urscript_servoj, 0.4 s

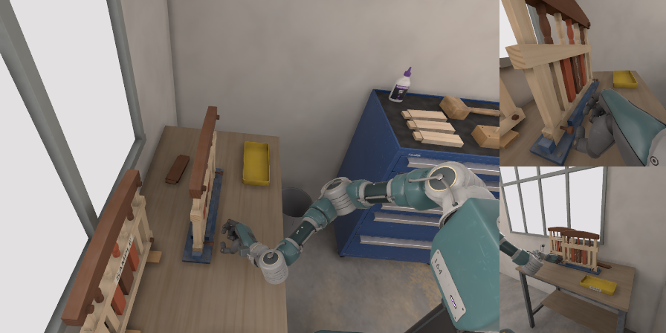R joints 32 33 -61 93 -24 -98 150, 592 -231 69, 74 -17 -65, 0 -97 25, 13, tips 17 27 106, 18 67 108, 7 43 74, -10 40 66, -21 39 59. Torso joints 754. Base. Camera 563 331 951, -4 -72 -70, -100 -3 9
servoj([0.5536, 0.5676, -1.0654, 1.6274, -0.4215, -1.7101, 2.6222])
rq_move(220)
set_thumb([0.017, 0.027, 0.106])
set_index([0.018, 0.067, 0.108])
set_middle([0.007, 0.043, 0.074])
set_ring([-0.010, 0.040, 0.066])
set_little([-0.021, 0.039, 0.059])
set_torso([0.754])
set_base([0.000, 0.000, 0.0000])

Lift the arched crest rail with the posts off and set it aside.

servoj([0.5540, 0.5684, -1.0648, 1.6315, -0.4234, -1.7138, 2.6205])
rq_move(212)
set_thumb([0.017, 0.024, 0.110])
set_index([0.017, 0.071, 0.113])
set_middle([0.006, 0.043, 0.078])
set_base([0.000, 0.000, 0.0001])
